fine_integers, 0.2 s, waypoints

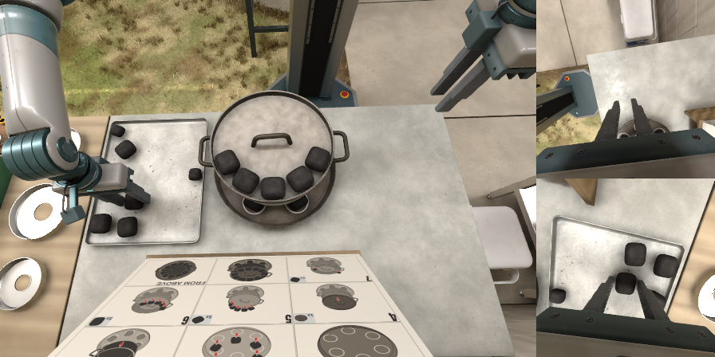R 647 -559 826, 0 0 -100, 7 -100 0, 55. L 527 115 1026, 0 0 -100, 100 -1 0, 27. Camera 824 -205 1426, -34 -2 -94, 2 100 -3
64707,-55890,82553,-31396,-1091,-19,5524,52711,11465,102559,22285,22117,32,2666

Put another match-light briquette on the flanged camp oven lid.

64769,-55893,82504,-31395,-1094,-18,4124,52725,11466,102558,22282,22116,22,2666
